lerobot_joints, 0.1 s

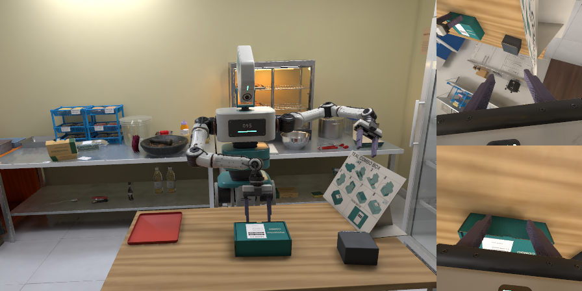R joints 74 10 -86 81 55 -83 75, 550 -2 55, 33 -1 -94, 5 100 1, 84. L joints 75 119 -73 99 148 -54 -26, 400 535 322, 78 -39 -49, 12 86 -50, 70. Torso joints 390. Base. Camera 1769 -197 768, -96 2 -27, 3 100 -3
{"right_j1.pos": 73.8, "right_j2.pos": 10.1, "right_j3.pos": -85.5, "right_j4.pos": 81.3, "right_j5.pos": 55.4, "right_j6.pos": -83.4, "right_j7.pos": 74.9, "right_grip.pos": 65, "left_j1.pos": 75.4, "left_j2.pos": 119.0, "left_j3.pos": -73.3, "left_j4.pos": 99.0, "left_j5.pos": 147.8, "left_j6.pos": -54.2, "left_j7.pos": -26.4, "left_grip.pos": 55, "t1.pos": 389.7, "forward.pos": 0.0, "left.pos": 0.0, "turn_left.pos": 0.0}

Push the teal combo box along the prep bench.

{"right_j1.pos": 77.2, "right_j2.pos": 12.0, "right_j3.pos": -83.9, "right_j4.pos": 88.9, "right_j5.pos": 58.1, "right_j6.pos": -89.0, "right_j7.pos": 78.5, "right_grip.pos": 65, "left_j1.pos": 79.9, "left_j2.pos": 124.5, "left_j3.pos": -78.5, "left_j4.pos": 99.6, "left_j5.pos": 144.5, "left_j6.pos": -50.9, "left_j7.pos": -24.0, "left_grip.pos": 56, "t1.pos": 392.5, "forward.pos": 0.1, "left.pos": 0.1, "turn_left.pos": 0.0}
